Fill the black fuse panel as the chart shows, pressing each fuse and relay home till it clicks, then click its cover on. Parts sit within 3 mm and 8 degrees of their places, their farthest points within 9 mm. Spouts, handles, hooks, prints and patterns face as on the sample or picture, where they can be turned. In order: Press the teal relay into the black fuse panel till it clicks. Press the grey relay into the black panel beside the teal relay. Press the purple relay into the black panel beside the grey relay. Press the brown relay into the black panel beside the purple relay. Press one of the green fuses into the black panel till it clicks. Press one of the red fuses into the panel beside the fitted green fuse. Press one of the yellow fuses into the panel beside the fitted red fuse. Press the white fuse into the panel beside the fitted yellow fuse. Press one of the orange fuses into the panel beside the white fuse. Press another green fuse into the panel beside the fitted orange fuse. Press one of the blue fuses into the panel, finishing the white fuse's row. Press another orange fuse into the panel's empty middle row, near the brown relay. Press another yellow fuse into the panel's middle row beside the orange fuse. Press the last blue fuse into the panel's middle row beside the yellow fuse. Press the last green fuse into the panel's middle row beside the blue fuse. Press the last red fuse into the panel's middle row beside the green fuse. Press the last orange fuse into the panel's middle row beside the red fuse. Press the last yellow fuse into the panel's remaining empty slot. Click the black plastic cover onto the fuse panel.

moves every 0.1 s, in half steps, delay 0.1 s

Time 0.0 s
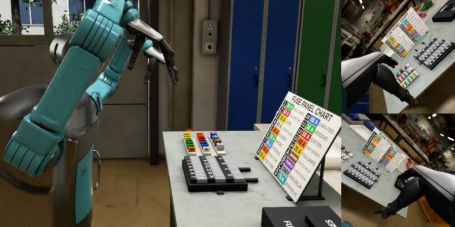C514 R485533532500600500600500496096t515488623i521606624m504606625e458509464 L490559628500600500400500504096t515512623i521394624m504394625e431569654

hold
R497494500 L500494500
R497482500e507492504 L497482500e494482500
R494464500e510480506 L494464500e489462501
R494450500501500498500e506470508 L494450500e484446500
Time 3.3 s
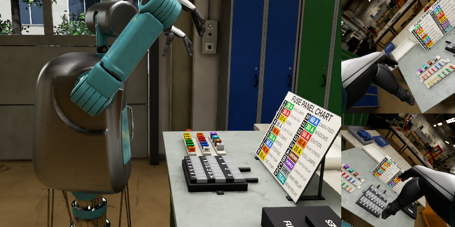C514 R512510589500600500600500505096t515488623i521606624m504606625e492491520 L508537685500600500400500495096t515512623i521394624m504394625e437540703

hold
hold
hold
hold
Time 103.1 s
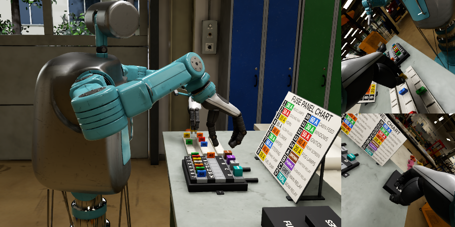C514 R535578491500600500600500506027t515526624i521568626m504568625e464544435 L526612646501599486494514599004t515463624i521443625m504444625e461564699

L523500393
L524498395503500500500
L523500393
L523500393503500500500
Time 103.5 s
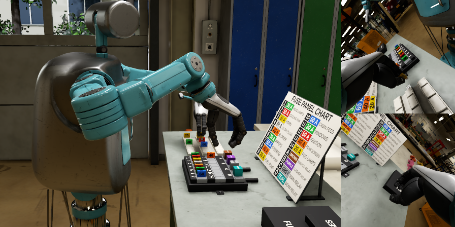C514 R535578491500600500600500506027t515526624i521568626m504568625e464544435 L531612623500599488494512599004t515463624i521443625m504444625e474569692

L524500395
L524500395503500500500t500484494e568508439
L522508400e563506438
L520518409501500498500
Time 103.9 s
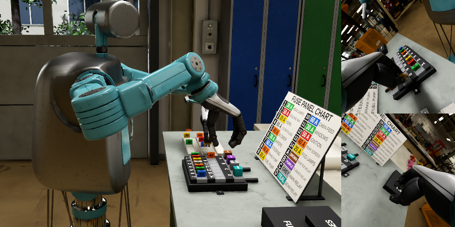C514 R535577491500600500600500506027t515526624i521568626m504568625e464544435 L536612601500600490494510599004t515463624i521443625m504444625e489572681

L513530442501500498500
L505536478
L500526500
L499512502
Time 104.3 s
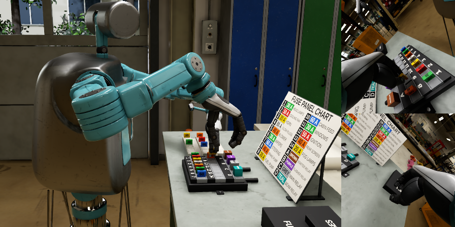C514 R535578491500600500600500506027t515526624i521568626m504568625e464545435 L539617588500600492494508599004t515462624i521443625m504444625e496575672

hold
hold
hold
L500506500t502477490i500513494m501508496
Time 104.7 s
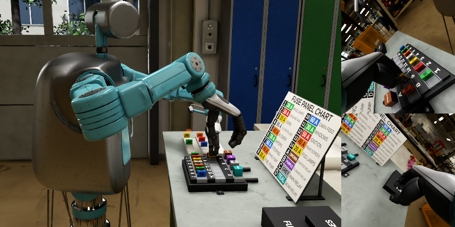C514 R535578491500600500600500506027t515526624i521568626m504568625e464545435 L539619588501600491494509599004t515462624i521443625m504444625e495576672

L500514500t502476490i500514494m501509496
L500520500t502475490i499515494
L499524502t502475489
L499532502
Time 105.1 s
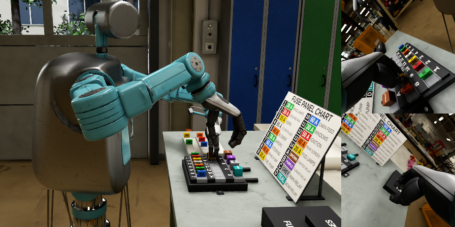C514 R535577491500600500600500506027t515526624i521568626m504568625e464545435 L539621588501600491494509599003t515462624i521444625m504444626e495577672

L499538504
L499536504
hold
hold
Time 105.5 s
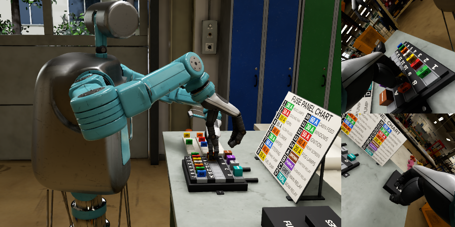C514 R535577491500600500600500506027t515526624i521568626m504568625e464545435 L539624589502600490494510599003t515461624i521444625m504444626e494578672

L500516500t502481493i500511496m500507497
L498506499t501494498i500504499m500503499
L498504499t500501500i500499500m500499500
L498502499t500501500
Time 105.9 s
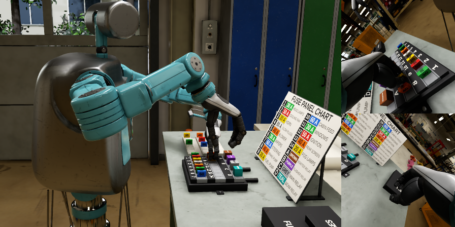C514 R535578491500600500600500506027t515526624i521568626m504568625e464545435 L539623589501600491494509599005t515463624i521443625m504443626e494578671

L500500497t500501500i500498500m500498500
L500496497t500501500i500498500m500498500
L501490498t500502500i500497500m500497500
L500482500t500501499i500499500
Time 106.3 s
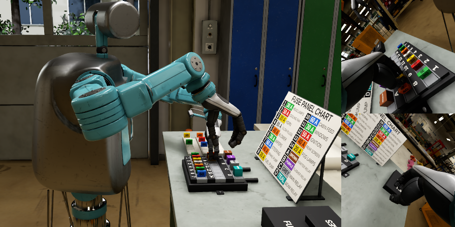C514 R535578491500600500600500506027t515526624i521568626m504568625e464545435 L539623588501600491494509599010t514466624i521441625m504441626e495578671

L500470500
L500464506
L500468534m500499500
L497480568497500500500t501501501i500499501e469480545
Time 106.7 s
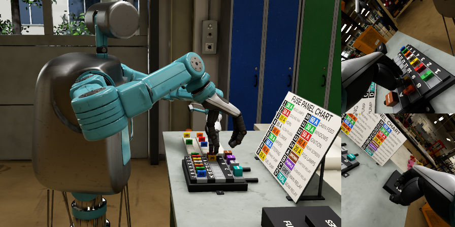C514 R535578491500600500600500506027t515526624i521568626m504568625e464545435 L539617589501600491494509599012t514466623i521440625m504439626e495576672

L496490597
L496498610494500500500i500499500
L498502614494500500500
L496504615494500500500
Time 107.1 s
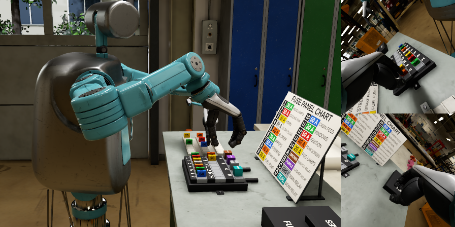C514 R535578491500600500600500506027t515526624i521568626m504568625e464545435 L538615609501599488494512599014t515467624i521439625m504438626e486573683

L496506615494500500500
L496512615494500500500
L497524611494500500500
L498534601e473494516
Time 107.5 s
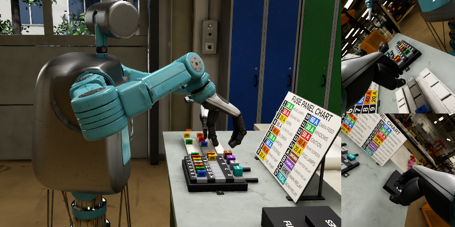C514 R535578491500600500600500506027t515526624i521568626m504568625e464545435 L537616633501599484494516598014t515467624i521439625m504438626e475571691

L497538577
L498532548
L498520524
hold
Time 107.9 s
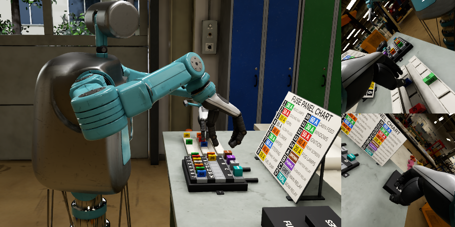C514 R535578491500600500600500506027t515526624i521568626m504568625e464545435 L537624648501598482494518598014t515467624i521439625m504438626e470571694

hold
hold
L501514498
L501526498t500497500i500502500m500504499
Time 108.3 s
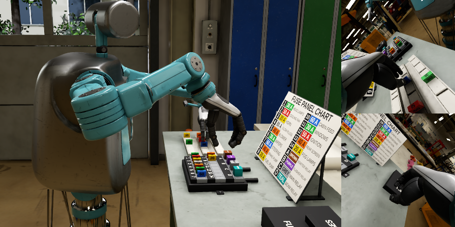C514 R535578491500600500600500506027t515526624i521568626m504568625e464544435 L537625648501599483494517598014t515467624i521439625m504438626e470572693

L501528498t500495500i500505500m500506499
L500520500t500495500m500506500
L500510500t500495500i500505500m500505500
Lt500497499i500502499m500501499
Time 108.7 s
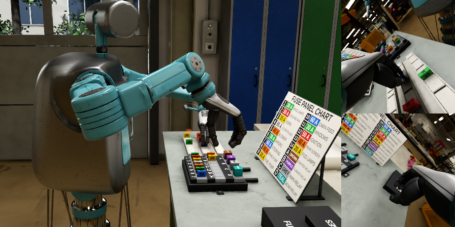C514 R535578491500600500600500506027t515526624i521568626m504568625e464544435 L537629648501598483494517598007t515464625i521442626m504443626e471573693

Lt501491497i500505498m501502498
Lt502485494i499509496m501504497
Lt502483494i499511496m500506498
L500500500m500506497
L500492500
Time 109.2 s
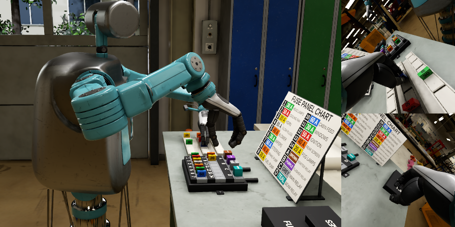C514 R535578491500600500600500506027t515526624i521568626m504568625e464544435 L537629648501599483494517598004t515462624i521443625m504443625e471573693

L500482500
L500454500
L501430493
L502424467
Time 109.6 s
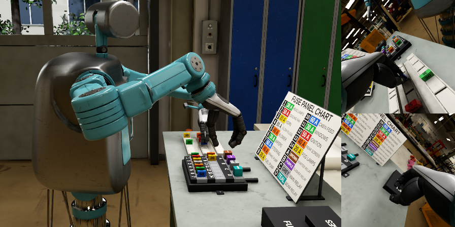C514 R535578491500600500600500506027t515526624i521568626m504568625e464545435 L537625648501599483494517598004t515462624i521444625m504444625e470572693

L502438436502500501500
L504464409503500500500e529492488
L504488393503500500500
L502500386503500500500
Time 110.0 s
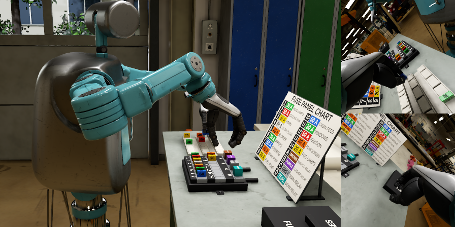C514 R535578491500600500600500506027t515526624i521568626m504568625e464544435 L538612636501599484494516599004t515462624i521444625m504444625e473569693

L504500385504500501500
L505500386504500501500
L504500388503500500500e556508453
L504500388503500500500e557504449
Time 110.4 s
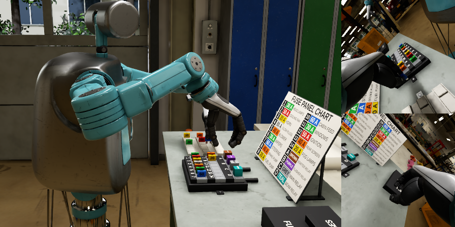C514 R535578491500600500600500506027t515526624i521568626m504568625e464544435 L539612613500599488494512599004t515462624i521444625m504444625e484572685

L504500388504500498500
L504506390
L502516402503500500500
L501530438
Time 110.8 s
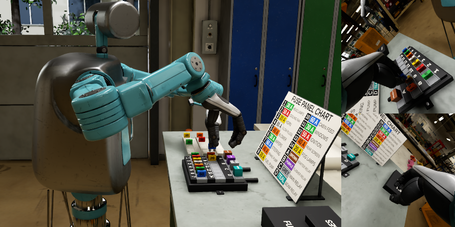C514 R535578491500600500600500506027t515526624i521568626m504568625e464545435 L539613587500600491494509599004t515462624i521444625m504444625e498574669

L501538474
L500528497
L500510500
hold
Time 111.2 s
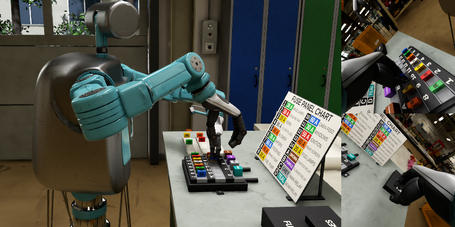C514 R535577491500600500600500506027t515526624i521568626m504568625e464545435 L540619581500600491494509599004t515462624i521444625m504444625e499576667

L500500500
hold
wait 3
L500500503
hold
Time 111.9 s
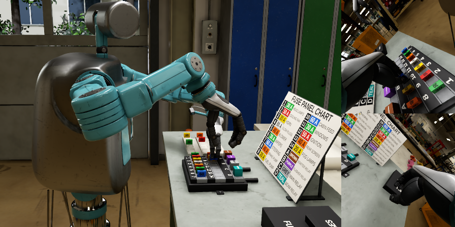C514 R535578491500600500600500506027t515526624i521568626m504568625e464545435 L540619581500600491494509599004t515462624i521444625m504444625e499577667

hold
hold
L498498499500504500500t502477491i499515494m500507497
L498498499500506500500t502476490i499516493m500508497
L500498497500508500500t502476489i500517493
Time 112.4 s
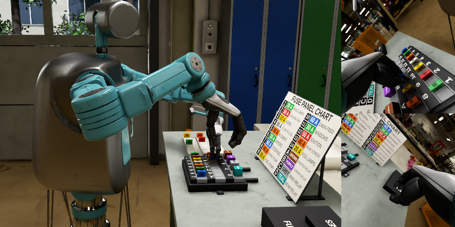C514 R535578491500600500600500506027t515526624i521568626m504568625e464545435 L539619581500600491495509599004t515462624i520444625m504444625e499577667

L501500498501508498500
L500506500
L500514500500502500500
L498522499i497514494m501509496
